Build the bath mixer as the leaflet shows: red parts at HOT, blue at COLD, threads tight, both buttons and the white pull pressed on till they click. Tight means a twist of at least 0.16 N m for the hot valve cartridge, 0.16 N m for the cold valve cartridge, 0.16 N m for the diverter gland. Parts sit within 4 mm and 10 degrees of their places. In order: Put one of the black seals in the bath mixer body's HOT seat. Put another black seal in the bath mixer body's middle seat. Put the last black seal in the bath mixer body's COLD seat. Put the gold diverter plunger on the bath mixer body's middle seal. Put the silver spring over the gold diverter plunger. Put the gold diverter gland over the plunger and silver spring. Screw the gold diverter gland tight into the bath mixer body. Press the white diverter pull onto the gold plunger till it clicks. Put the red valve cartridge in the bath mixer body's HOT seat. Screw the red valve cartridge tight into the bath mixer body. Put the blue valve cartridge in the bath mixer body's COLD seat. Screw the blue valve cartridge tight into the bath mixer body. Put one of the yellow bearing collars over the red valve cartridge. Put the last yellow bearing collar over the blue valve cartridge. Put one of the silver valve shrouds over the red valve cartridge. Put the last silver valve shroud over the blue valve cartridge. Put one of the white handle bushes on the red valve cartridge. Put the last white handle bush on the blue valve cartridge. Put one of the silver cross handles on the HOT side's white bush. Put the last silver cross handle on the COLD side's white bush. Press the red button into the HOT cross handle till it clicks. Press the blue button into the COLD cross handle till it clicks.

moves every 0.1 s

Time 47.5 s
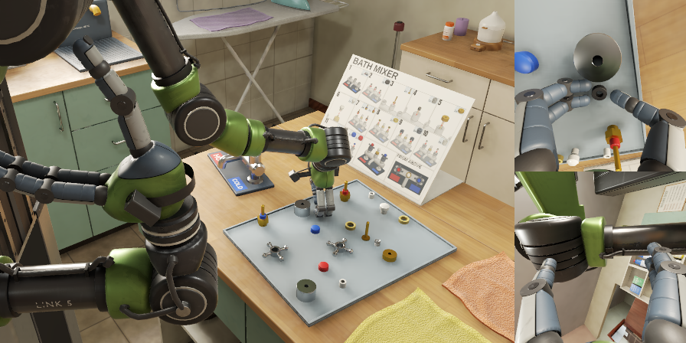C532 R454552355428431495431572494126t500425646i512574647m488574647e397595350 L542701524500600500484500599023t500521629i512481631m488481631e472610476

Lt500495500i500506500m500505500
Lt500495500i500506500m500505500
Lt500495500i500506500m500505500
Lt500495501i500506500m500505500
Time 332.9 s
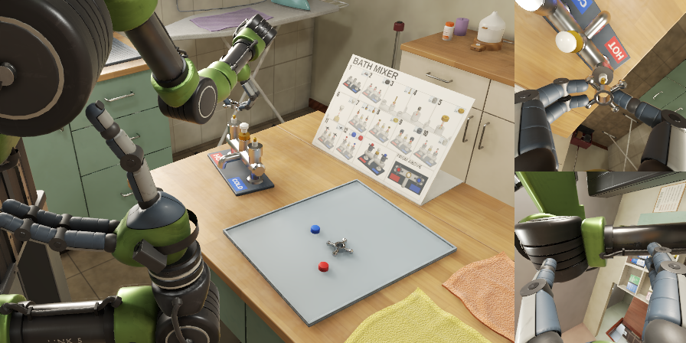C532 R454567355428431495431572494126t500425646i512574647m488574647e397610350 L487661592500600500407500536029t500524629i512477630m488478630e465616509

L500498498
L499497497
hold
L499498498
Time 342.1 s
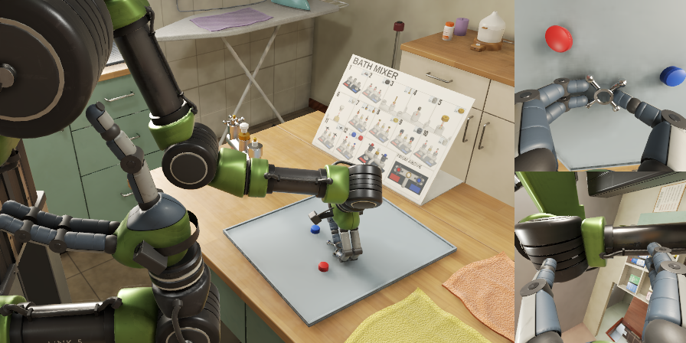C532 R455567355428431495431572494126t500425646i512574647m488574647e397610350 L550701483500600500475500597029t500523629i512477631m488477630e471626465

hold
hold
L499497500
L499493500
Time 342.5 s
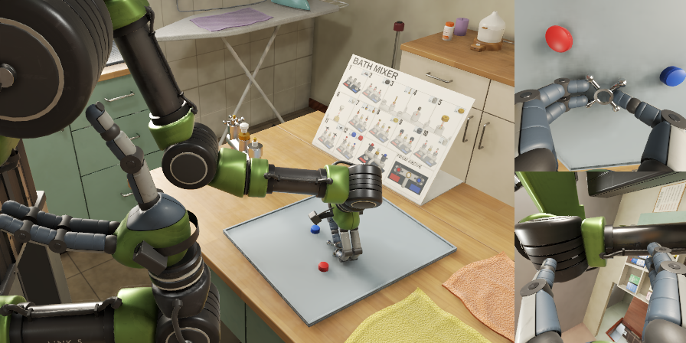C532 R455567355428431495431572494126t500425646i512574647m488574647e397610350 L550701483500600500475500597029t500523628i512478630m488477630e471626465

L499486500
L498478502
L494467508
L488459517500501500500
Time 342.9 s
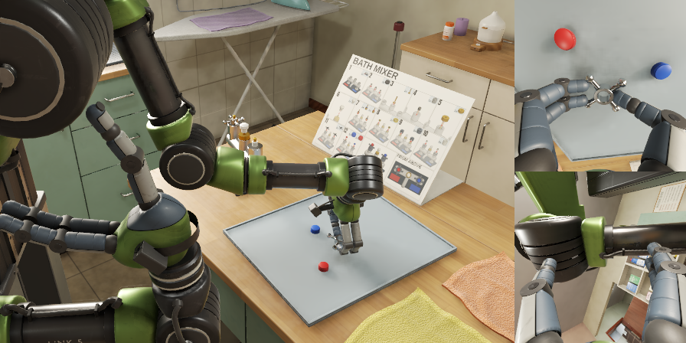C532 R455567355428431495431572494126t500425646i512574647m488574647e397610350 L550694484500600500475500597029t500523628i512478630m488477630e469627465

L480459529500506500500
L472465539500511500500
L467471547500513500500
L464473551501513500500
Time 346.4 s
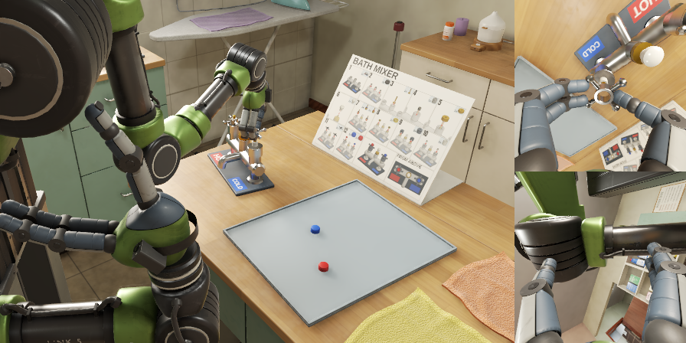C532 R454567355428431495431572494126t500425646i512574647m488574647e397610350 L500665556497600499531502595029t500524629i512478630m488477630e448630472

L499520499
L499517499
L499514499
L499509499
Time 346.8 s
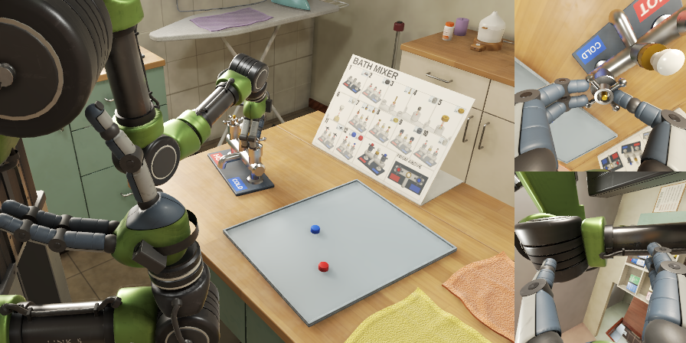C532 R454567355428431495431572494126t500425646i512574647m488574647e397610350 L500672556496600498530503596029t500524629i512478630m488477630e448630471

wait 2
L500500500
hold
Lt500497499i500503499m500503499
Lt500499500i500501500m500501500
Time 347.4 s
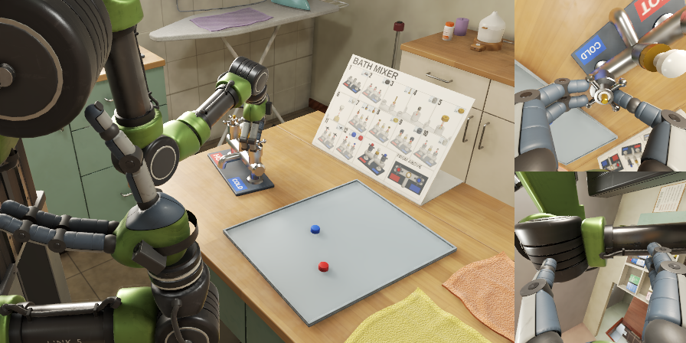C532 R454567355428431495431572494126t500425646i512574647m488574647e397610350 L500673556496600498530503595029t500524629i512478630m488477630e448630471

Lt500501500i500499500m500499500
Lt500502500i500498500m500498500
Lt500504500i500497500m500497500
Lt500505500i500496500m500495500
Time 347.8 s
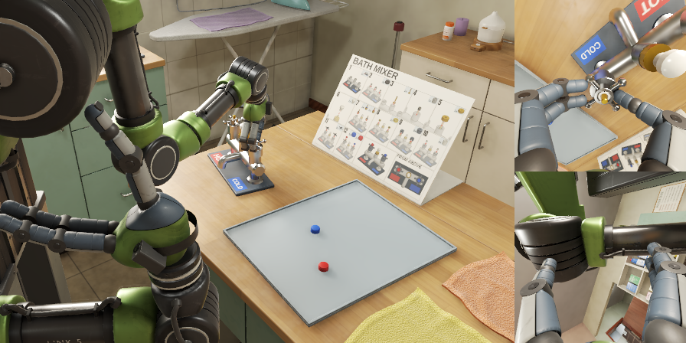C532 R454567355428431495431572494126t500425646i512574647m488574647e397610350 L500673556496600498530503595034t500526629i512476631m488475630e448630471

Lt500506500i500493500m500494500
Lt500503500i500495500m500496500
hold
hold
L499498499
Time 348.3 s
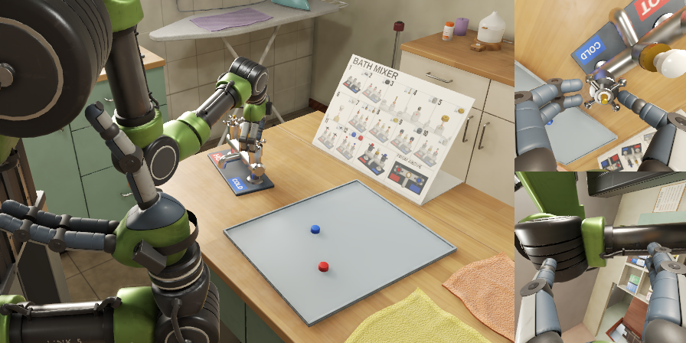C532 R454567355428431495431572494126t500425646i512574647m488574647e397610350 L500673556496600498530503595044t500531629i512470631m488470630e448630471

L499491499
L500482499
L502468495
L505460488
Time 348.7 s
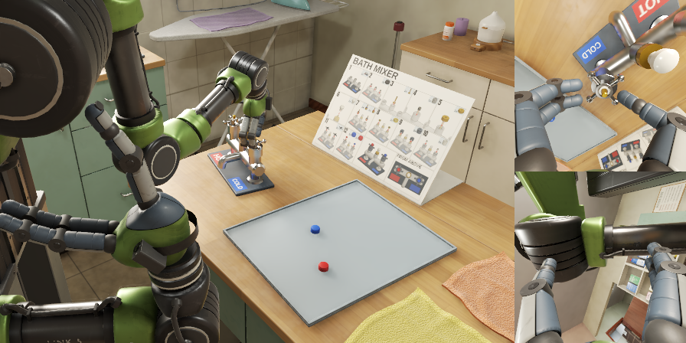C532 R454567355428431495431572494126t500425646i512574647m488574647e397610350 L500668556496600498530503595044t500531629i512470631m488470630e448630472

L511466473
L518480458501500499500
L522496446
L524506442501501499500
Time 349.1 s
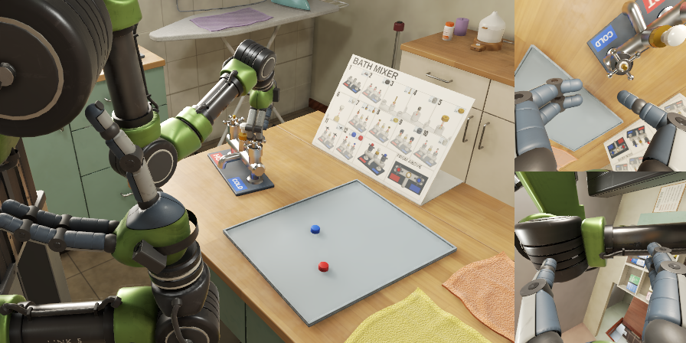C532 R454567355428431495431572494126t500425646i512574647m488574647e397610350 L506659544497600500530501596044t500531629i512470631m488470630e446630468

L524511441
L525513442500501499500
L525513442
L525513442
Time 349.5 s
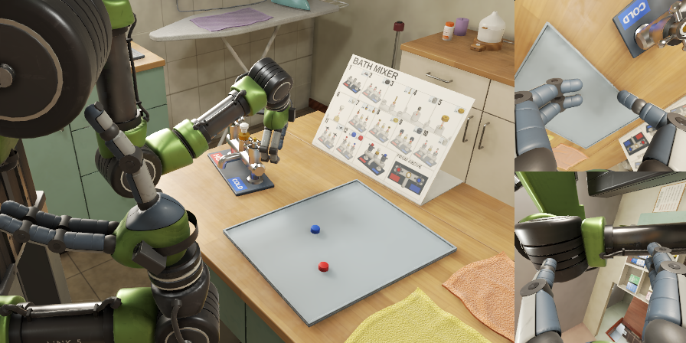C532 R454567355428431495431572494126t500425646i512574647m488574647e397610350 L514663524498600501530500595044t500531629i512470631m488470630e440631463

L524513442500501499500
L525513442
L524513441500501499500
L525513442
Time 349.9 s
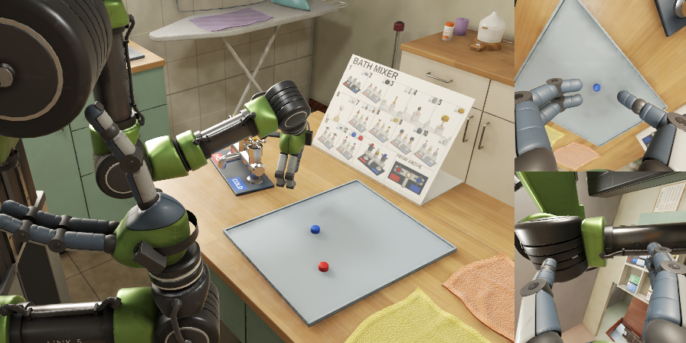C532 R454567355428431495431572494126t500425646i512574647m488574647e397610350 L523668505498600502531499595044t500531629i512470631m488470630e438630463

L525513442500500499500
L525513442500500498500
L525512442
L524513443500501499500
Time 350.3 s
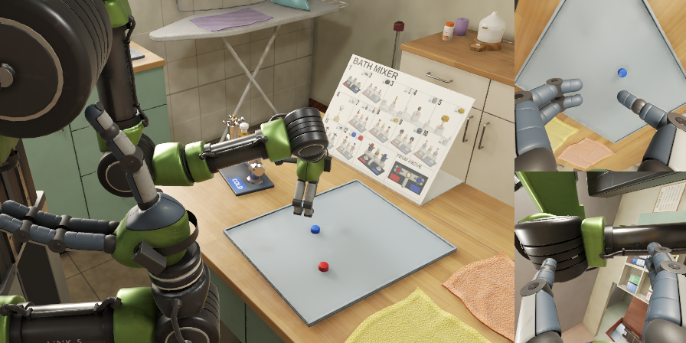C532 R454567355428431495431572494126t500425646i512574647m488574647e397610350 L532672485500600503531497595044t500531629i512470631m488470630e441631464

L522519448
L518525456500501499500
L512529472
L506527486
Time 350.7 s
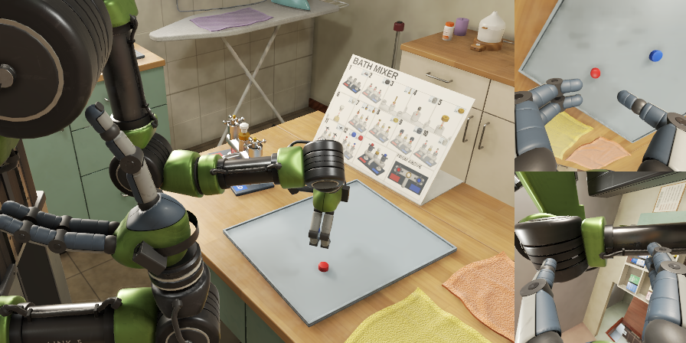C532 R455567355428431495431572494126t500425646i512574647m488574647e397610350 L539680469501600504532496595044t500531629i512470631m488470630e448630464

L501519496
L500510499
L499503500499500500500
hold
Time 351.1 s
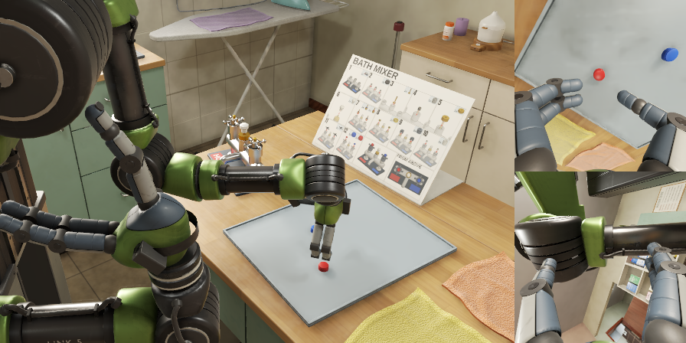C532 R454567355428431495431572494126t500425646i512574647m488574647e397610350 L539685468501600503532497595044t500531629i512470631m488470630e448630464

hold
L499508500t500496500i500504500m500504500
L499519500t500495500i500505500m500505500
L499532501i500505500
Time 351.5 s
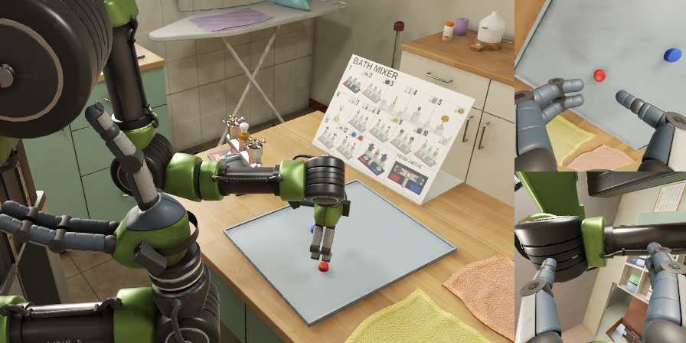C532 R454567355428431495431572494126t500425646i512574647m488574647e397610350 L539688468501600503532497595038t500528629i512472631m488472630e448630464

L499538501t500496500i500505500m500505500
L499535501t500498499i500502499m500501500
L499526500t500498500i500502500m500502500
L499514500i500501500
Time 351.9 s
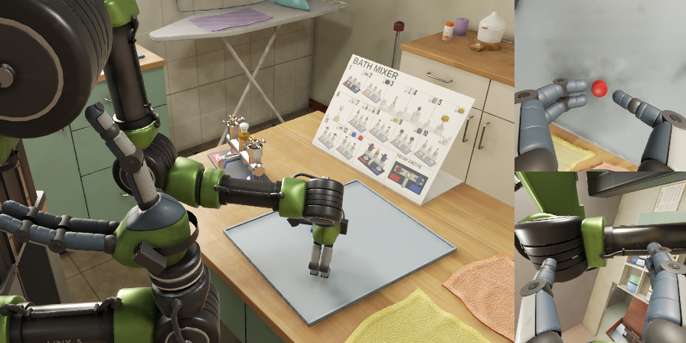C532 R454567355428431495431572494126t500425646i512574647m488574647e397610350 L539699468501600503532497595031t500524629i512476630m488476630e449630463

L499506500t500501501i500500501m500500501
Lt500498500i500502500m500501500
Lt500500501i500501500m500501500
hold
Lt500501500
hold
Lt500495500i500505500m500505500
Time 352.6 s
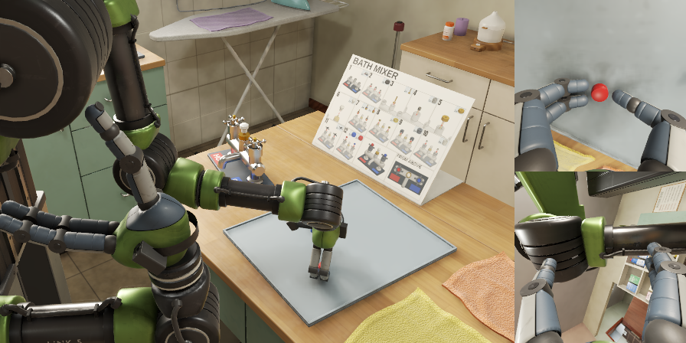C532 R454567355428431495431572494126t500425646i512574647m488574647e397610350 L539701468501600503532497595030t500524630i512477631m488477630e449630463

Lt500495500
Lt500495500i500505500m500505500
Lt500495500i500505500m500505500
Lt500495500i500505500m500505500
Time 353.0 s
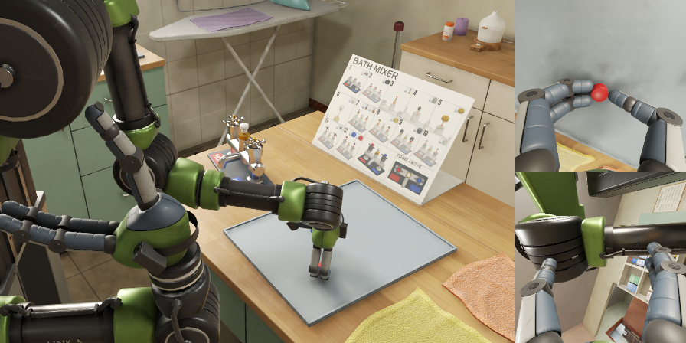C532 R454567355428431495431572494126t500425646i512574647m488574647e397610350 L539701468501600503532497595018t500518630i512483631m488483630e449630463

Lt500495500i500505500m500505500
Lt500499499i500501499m500500499
Lt500497497i500502498m500501498
Lt500495496i500504497m500503498
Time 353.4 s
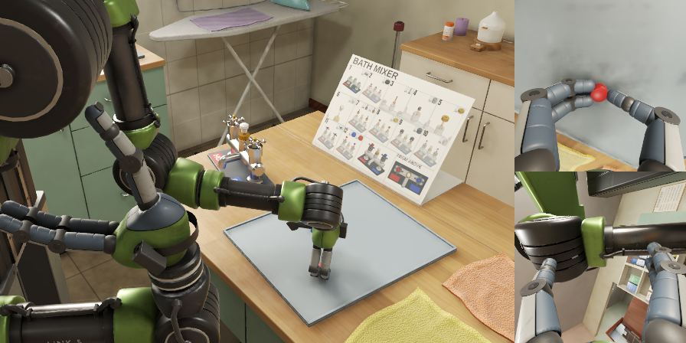C532 R454567355428431495431572494126t500425646i512574647m488574647e397610350 L539701468501600503532497595015t500516629i512485631m488484630e449630463

hold
Lm500504499
hold
L500498500
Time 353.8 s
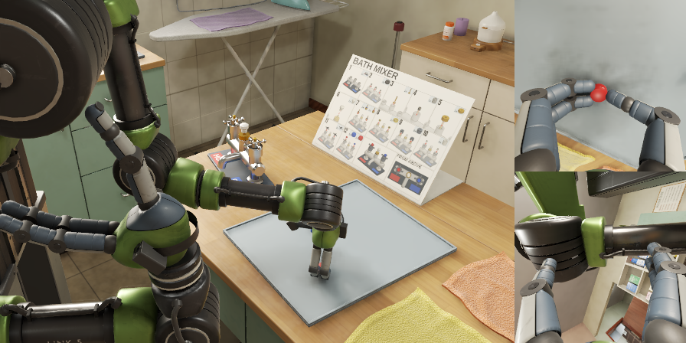C532 R454567355428431495431572494126t500425646i512574647m488574647e397610350 L539701468501600503532497595014t500516628i512485630m488484630e449630463

L500497500
L500491500
L499484500
L497474504
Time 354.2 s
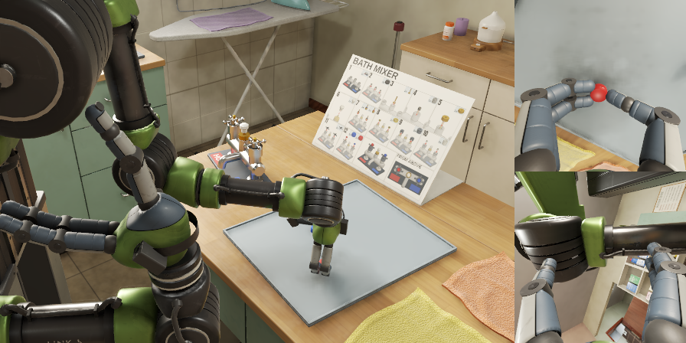C532 R454567355428431495431572494126t500425646i512574647m488574647e397610350 L539698468501600503532497595014t500516628i512485630m488484630e449630463

L494463512
L489460525500499500500
L483465540500497500500
L477473551500496500500
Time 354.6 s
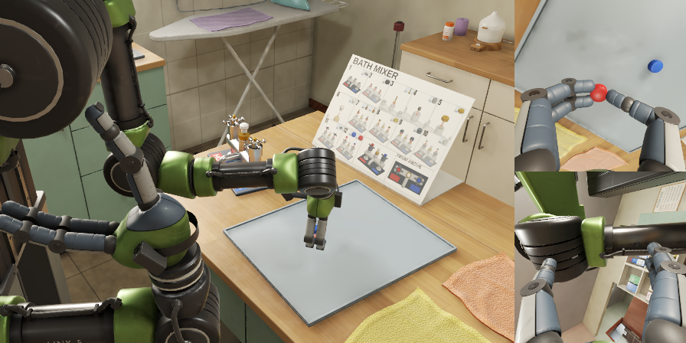C532 R454567355428431495431572494126t500425646i512574647m488574647e397610350 L535685477501600502531498595014t500516628i512485630m488484630e444631464

L475479558500496500500
L474481559500496500500
L474483559500496500500
L474483559500496501500
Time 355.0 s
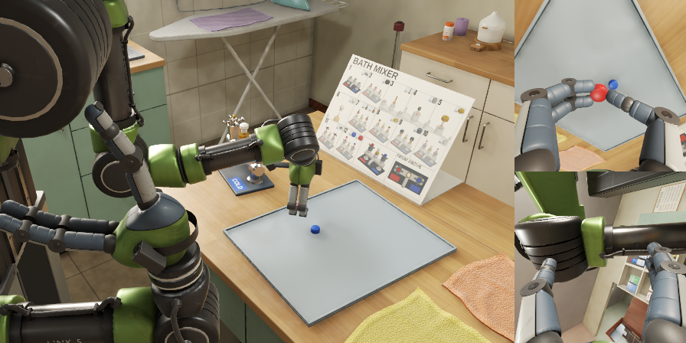C532 R454567355428431495431572494126t500425646i512574647m488574647e397610350 L526679497501600501526499597014t500516628i512485630m488484630e437630464

L474483559501496501500
L475483559501496500500
L475483559501496500500
L475483560501496500500
